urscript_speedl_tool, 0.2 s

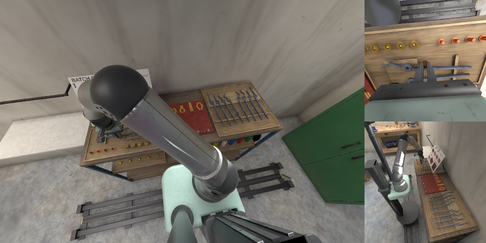R -356 624 295, 0 100 0, -98 0 -19, 9. Base. Camera 685, 0 85 53, 100 0 0

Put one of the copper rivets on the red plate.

speedl(in_tool([-0.036, -0.157, -0.111, 0.00, 0.00, 0.00]), a=5)
rq_move(255)
set_base([0.000, 0.000, 0.00])
